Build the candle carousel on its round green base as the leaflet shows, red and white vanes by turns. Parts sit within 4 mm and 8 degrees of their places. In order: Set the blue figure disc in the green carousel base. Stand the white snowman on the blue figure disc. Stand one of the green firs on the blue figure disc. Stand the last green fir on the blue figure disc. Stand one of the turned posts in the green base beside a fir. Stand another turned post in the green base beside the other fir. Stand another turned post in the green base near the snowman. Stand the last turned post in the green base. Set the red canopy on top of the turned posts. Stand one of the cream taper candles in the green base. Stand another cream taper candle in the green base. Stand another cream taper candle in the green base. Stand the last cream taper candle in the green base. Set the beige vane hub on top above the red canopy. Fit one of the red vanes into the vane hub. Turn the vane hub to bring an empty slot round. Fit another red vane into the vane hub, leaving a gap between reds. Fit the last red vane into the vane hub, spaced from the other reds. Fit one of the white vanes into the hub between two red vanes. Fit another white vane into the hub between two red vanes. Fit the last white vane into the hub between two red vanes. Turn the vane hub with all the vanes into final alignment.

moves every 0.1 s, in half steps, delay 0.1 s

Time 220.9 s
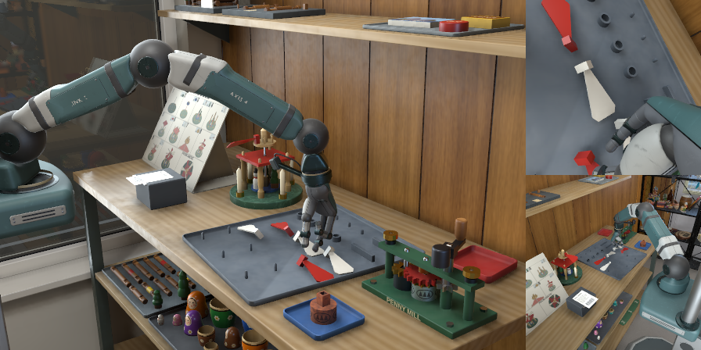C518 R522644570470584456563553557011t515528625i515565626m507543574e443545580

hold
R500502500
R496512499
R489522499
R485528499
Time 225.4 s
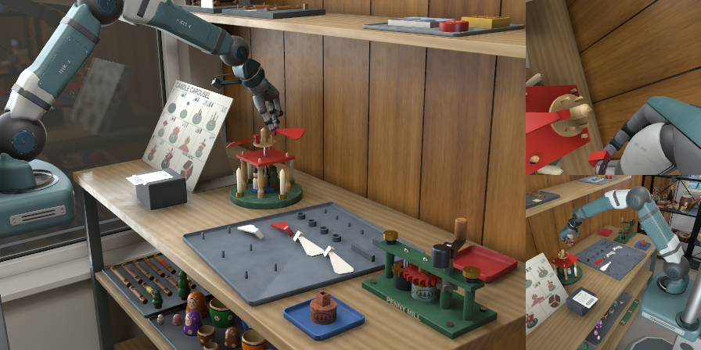C518 R505601676525594479552506585001t515535624i516557625m507545562e411516615

R491508545507496496500
R496522520
R499520504
hold
hold
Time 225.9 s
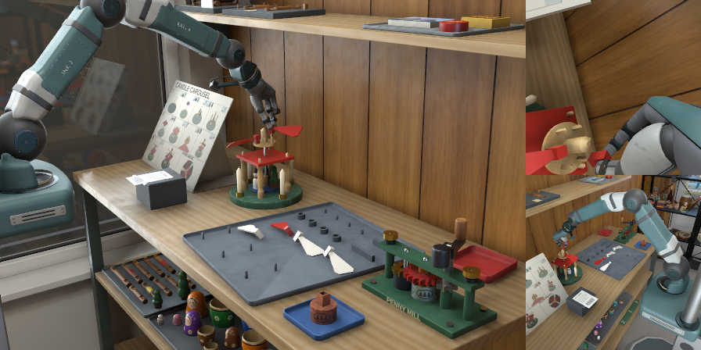C518 R504603682527594482551502586000t515535624i516557625m507545562e412518618

hold
R498504501503498495500
R496508501504498492500
R498506501
R500506500501500497500
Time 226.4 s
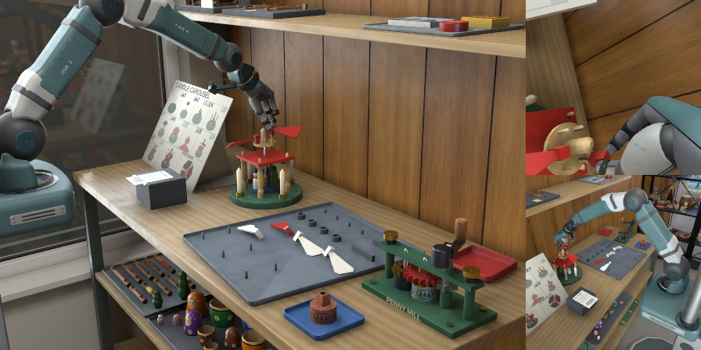C518 R503604682531594484550499587001t515535624i516557625m507545562e411517617

R502506499
R500506500
R500508500
R500512500
hold
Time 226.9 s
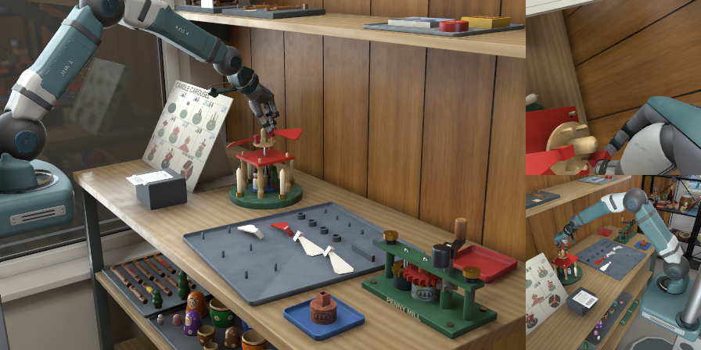C518 R504607682531594484550498587000t515535624i516557625m507545562e412518618

hold
hold
R500508500
R500516500
R500520500
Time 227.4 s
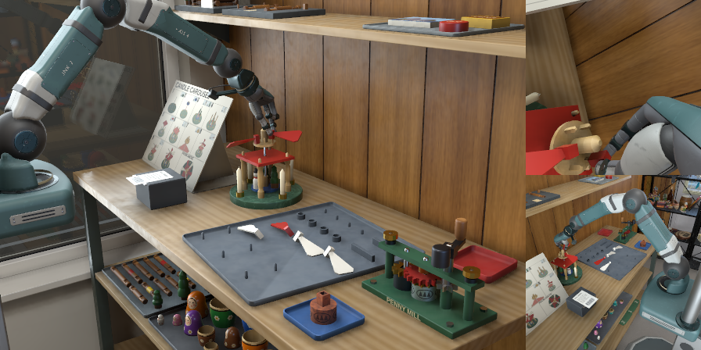C518 R504608682531594484550498587000t515535624i516557625m507545562e412518618

R500518500
R500512500
hold
hold
Rt501507498i501494498
R500500500t500499500i500499500
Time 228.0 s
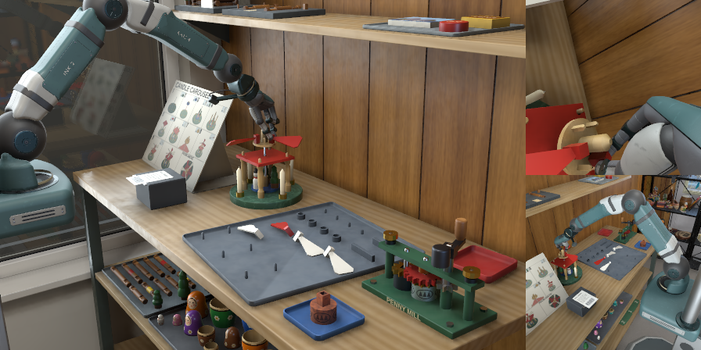C518 R504611682531594484550498587001t515535624i516557625m507545562e413519619

Rt500498500i500502500
Rt500496500i499504500
Rt500495500i499506500m500500502
Ri499506500m500497504
Rt501498500i500503500m500499507
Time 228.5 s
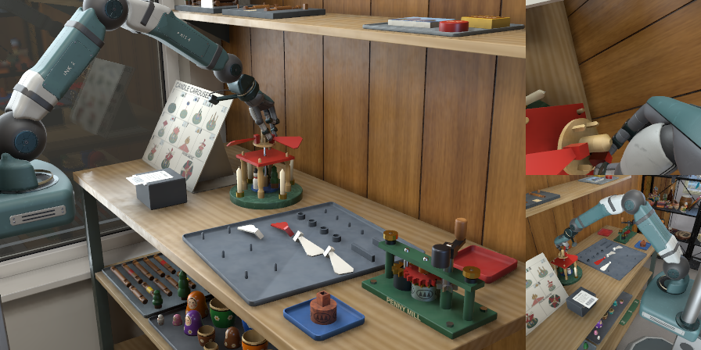C518 R504611682531594484550498587008t515530624i515562626m507545563e413519619

Rm500500504
Rt500501500m500500503
R500498500m499501504
R500488500
R500474500m499501504
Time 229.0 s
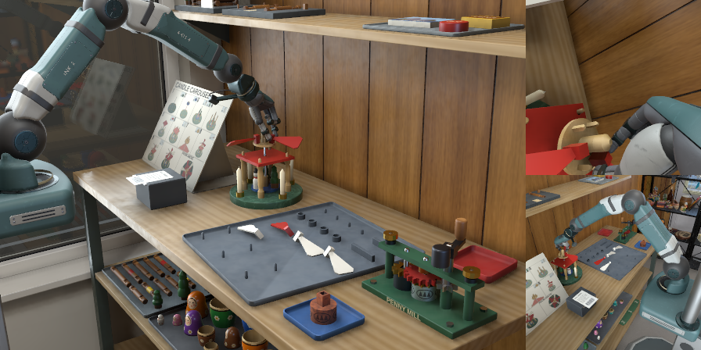C518 R504610682531594484550498587009t515530624i515564626m506543570e413519618

R495462497501504504500m500500502
R489454491502510512500m500500502
R479460480503520522500
R466478467505534534500m500500501
R457494459505544542500
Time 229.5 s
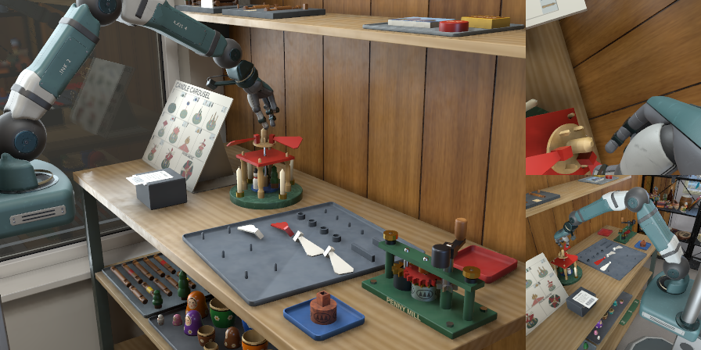C518 R500601680519597483559503581009t515530624i515564626m506544574e409515615

R455500458502548546500
R459508463500544540500
R468522473499536530500
R478534484499522517500
R488540495
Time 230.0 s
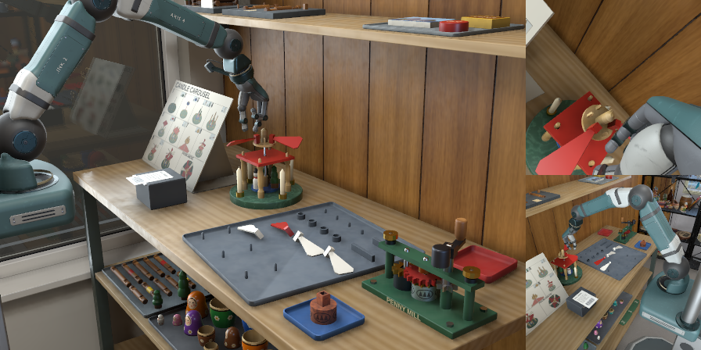C518 R488604671480597486580524555009t515530624i515564626m506544574e409514614

R483532512501498502500
R471518533500492500500
R464504552500488500500
R471500566500486500500
R488500573500486500500
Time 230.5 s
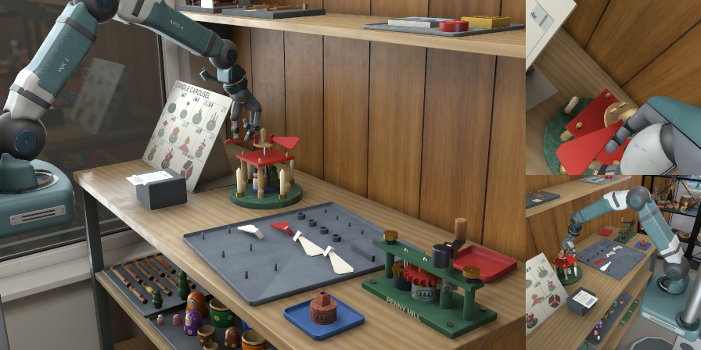C518 R482609678480597485577525558009t515530624i515564626m506544574e408516618

R507502573500490500500
R519500565500494500500
R522500550
R517500528500498500500
R508500510
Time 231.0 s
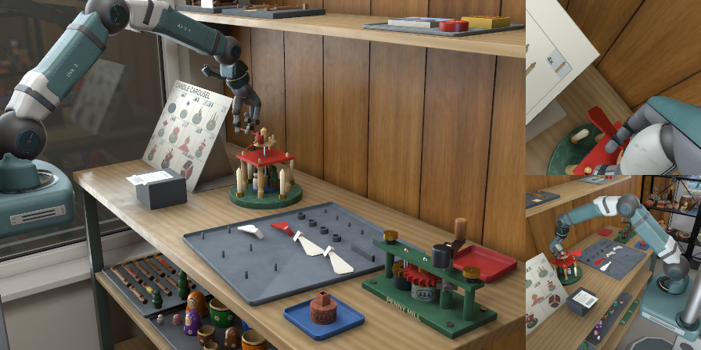C518 R485609694480597483573526563009t515530624i515564626m506544574e413524626

hold
hold
hold
hold
R497482499
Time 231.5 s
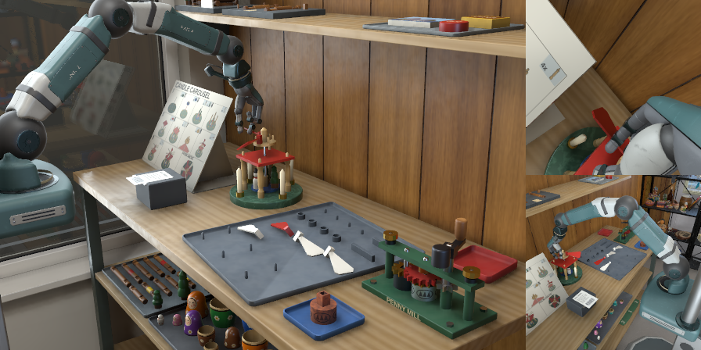C518 R485609694481597483573526564009t515530624i515564626m506544574e414524626

R496468495
R496464489500502500500
R500470479
R504480453500508500500
R509490424500512500500
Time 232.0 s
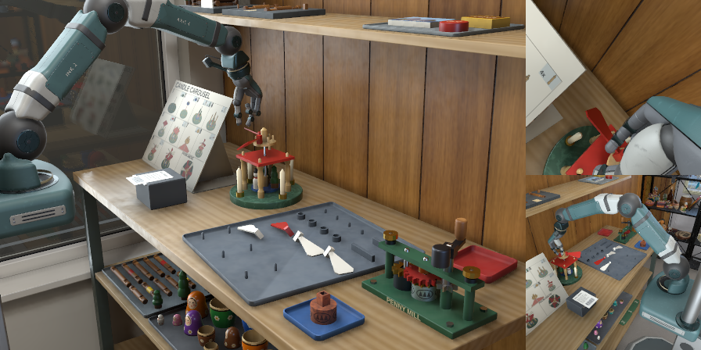C518 R485602689480597484574526562009t515530624i515564626m506544574e411520622

R512494420500512500500
R514496432500510500500
R524496444500510500500
R532498450500512500500
R530512457500510500500
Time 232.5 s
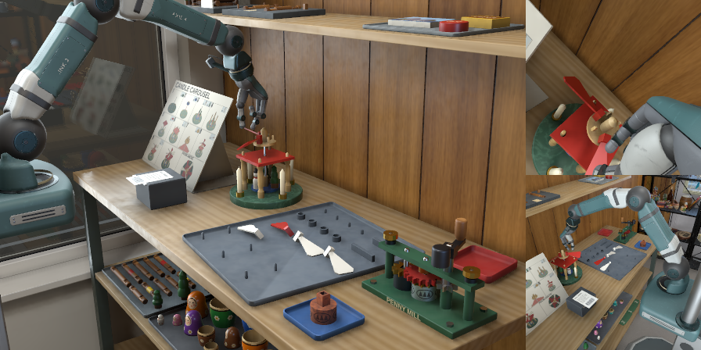C518 R490601672479597486581525554009t515530624i515564626m506544574e410515614

R521528468500506500500
R509540482
R495542497
R473528513500496500500
R456508525500490500500
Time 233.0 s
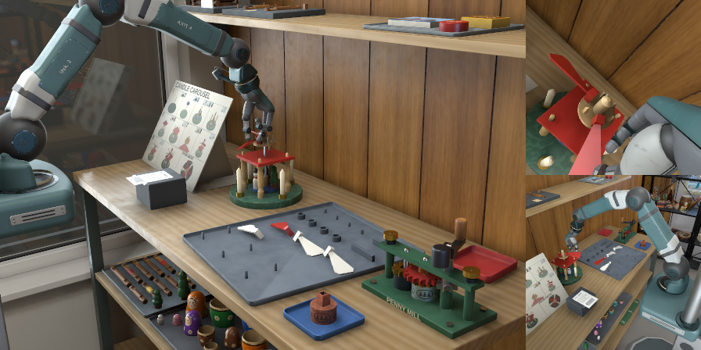C518 R490610669478597487582525552009t515530624i515564626m506544574e412516614

R455498529500490500500
R467500528500492500500
R483502518
R494500508
hold
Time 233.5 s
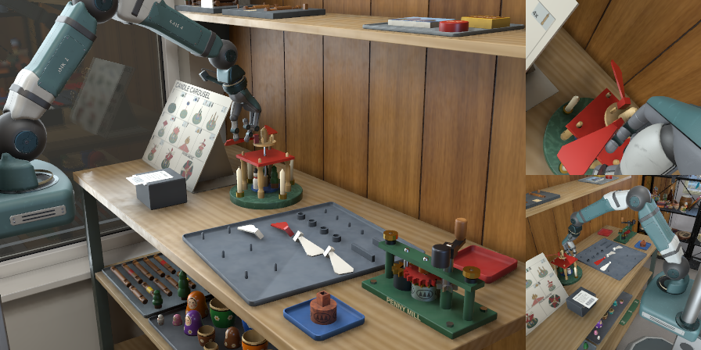C518 R483609675480597485578525557009t515530624i515564626m506544574e408515616

hold
R501482497
R503464495500502500500t500499500i500501500
R505456490501508504500
R508464485502518506500
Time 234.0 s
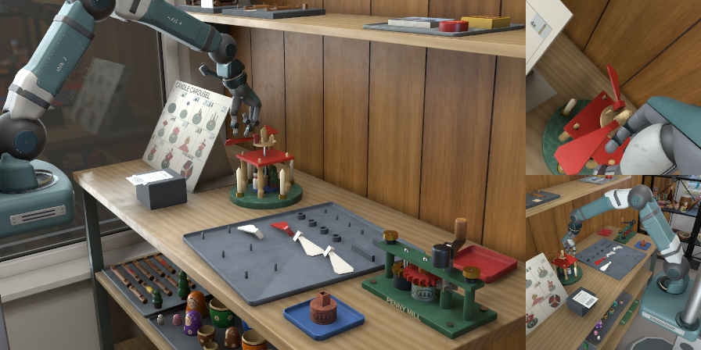C518 R484604674479597486580526555010t515529624i516565626m506544574e407513614

R512488473506536511500
R516510459509552516500
R518524452512562517500
R519528450512566517500
R517528448510566518500
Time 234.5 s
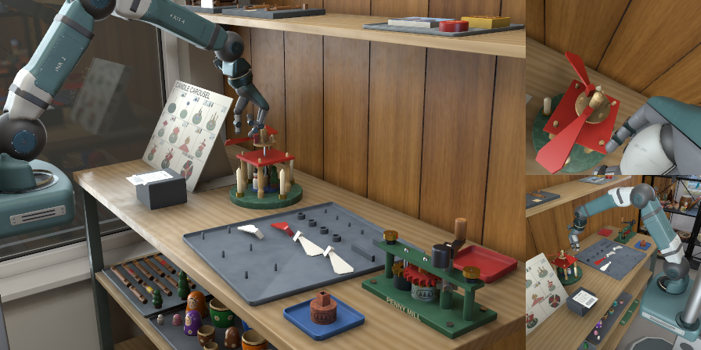C518 R487605665465593507593534517011t515529624i516565626m506544574e409513611

R516528446509566516500
R517528448509566516500
R517528448509566516500
R515530449509568514500
R515530449509568514500
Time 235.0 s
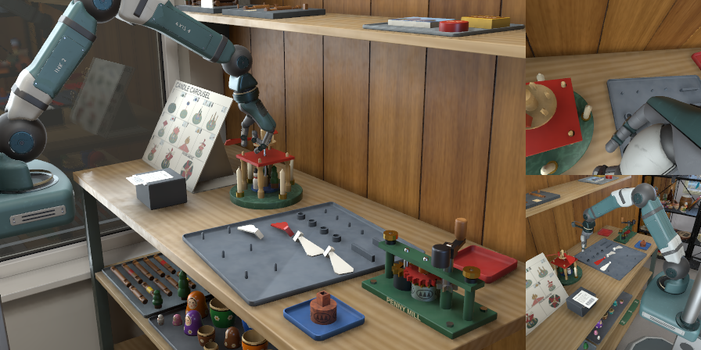C518 R491612653465586538581548466011t515529624i516565626m506544574e412514607

R512530448509568514500
R512528448506568513500
R513528450506568513500
R513528450506568513500
R511530450506568511500
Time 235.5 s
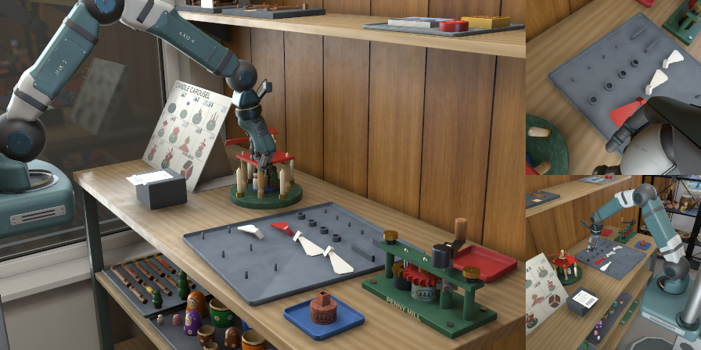C518 R495620641486580559542558431011t515529624i516565626m506544574e416515603

R511530450504568511500
R512528452504568511500
R512528454502568512500
R510530455501568510500
R510530455501568510500
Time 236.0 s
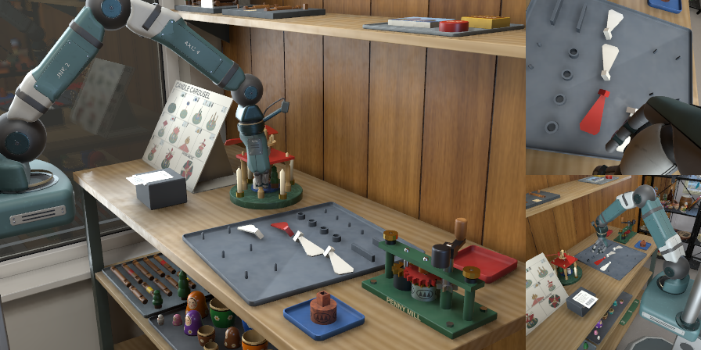C518 R499628629516578560489562423011t515529624i516565626m506544574e420518601

R510528455499568511500
R512528454499568511500
R513528456499568509500
R512530458497568509500
R512530460497566509500
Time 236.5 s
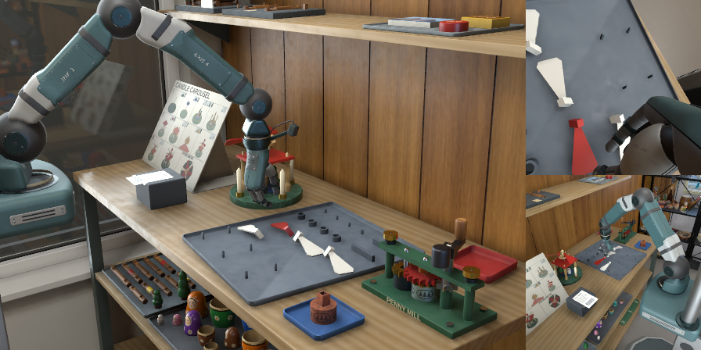C518 R503635617542581541441558444011t515529624i516565626m506544574e426523599

R512534465496562508500
R510536474497544505500
R504536486499522503500
R501524496498508501500
R500508500500502500500
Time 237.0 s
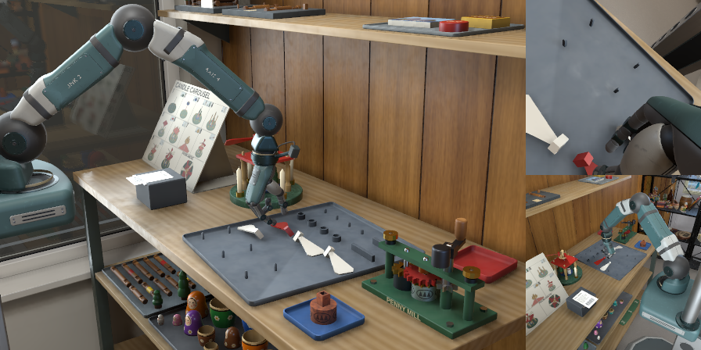C518 R505644610549584524423554466011t515529624i516565626m506544574e432529598

hold
hold
R508512499500500500500
R517524501
R521530500
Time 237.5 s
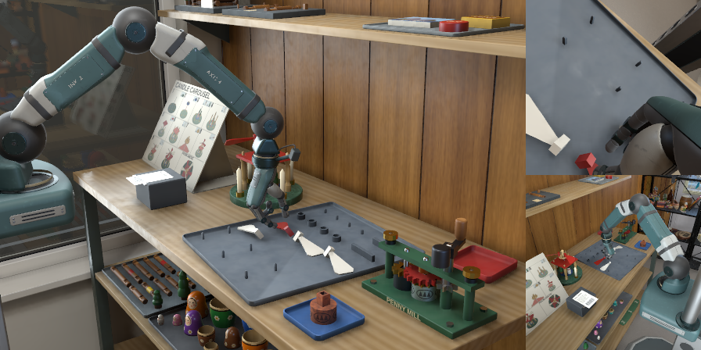C518 R507646610549584524423554466011t515529624i516565626m506544574e434531598

R519528500
R511516501
hold
R500500500
Rt500505500i500494500
hold
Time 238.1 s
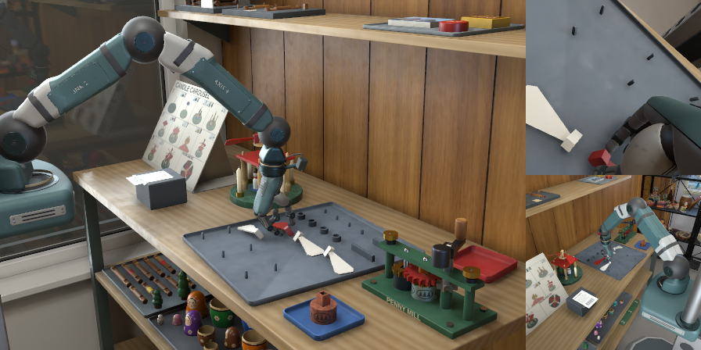C518 R509650610549584524423554466010t515529624i516565626m506544574e436535598

Rt500505500i500494500
Rt500504500i501493500
Rt500504500i501494500
Rt500502500i500496499
Rt501507498i501493497m500500499
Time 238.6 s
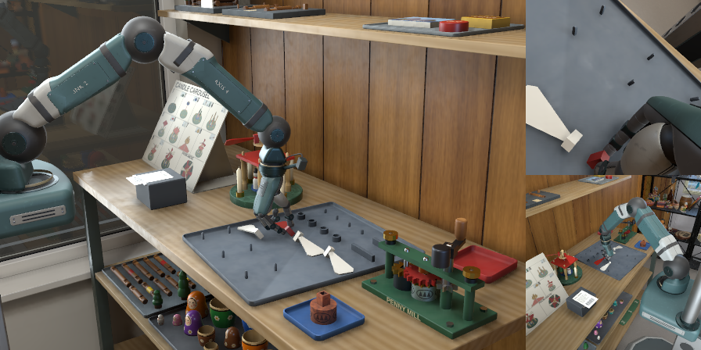C518 R509650610549584524423554466002t515534625i516558627m506544574e436535598

Rt501512496i502489495m500500497
Rt501514495i502487495
Rt501514495i502486495m500500497
Rm500500497
Rm500500497
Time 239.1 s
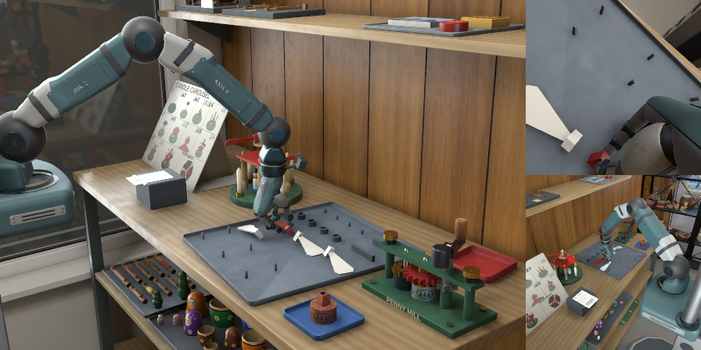C518 R509650610549584524423554466000t515535624i516557626m506544571e436535598

Rm500500497
R500496500
R500482500m500500497
R499466503500496500500
R499456515503476495500
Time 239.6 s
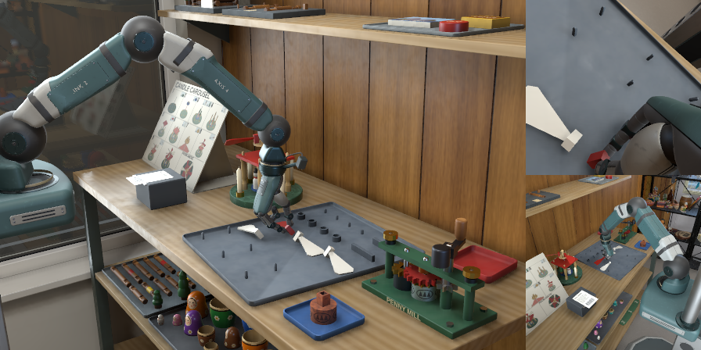C518 R510647610549584524423555466000t515535624i516557626m506544567e435533598

R499454530503454491500t502513496m500500497
R498460539505440488500
R498466540504434486500
R498470540501432485500
R500470544501432485500
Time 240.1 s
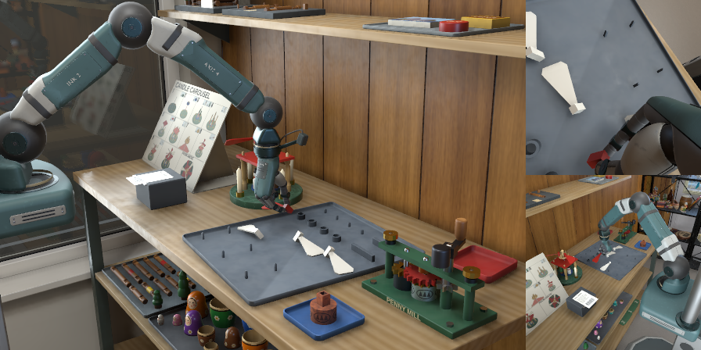C518 R509637619540578547452562438000t515535624i516557626m506544564e428525599

R500470544499432484500
R500470544499434484500
R500470544497434484500
R500470546494432483500
R501470548494432483500
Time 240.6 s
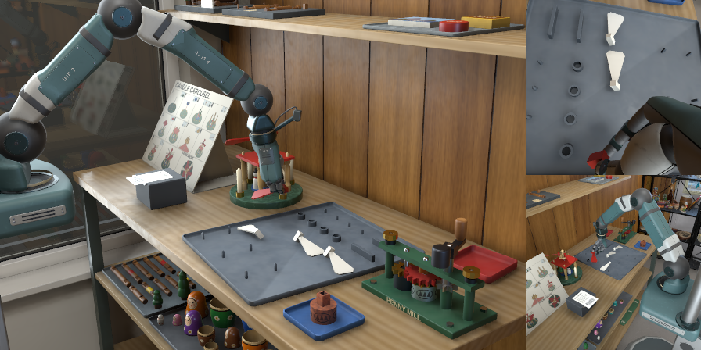C518 R508629632516576563505564423000t515535624i516557626m506544563e424521602

R501470548492434482500
R501470548492436482500
R499470549489436480500
R500468551489434480500
R497468549487434481500
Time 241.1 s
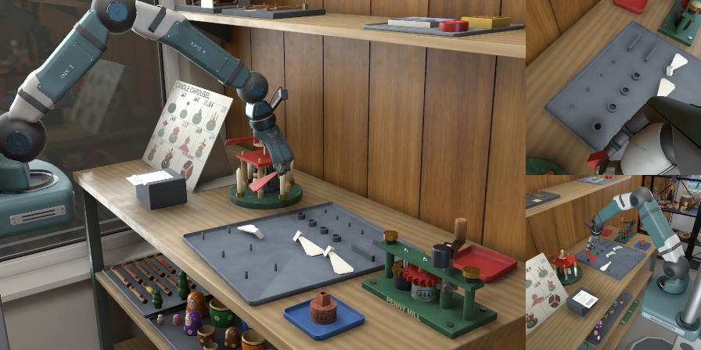C518 R507621644492580559558552437000t515535624i516557626m506544563e420519604

R497470549487436479500
R498470551486436477500
R496468552484436478500
R496468552484438478500
R496470552484438476500
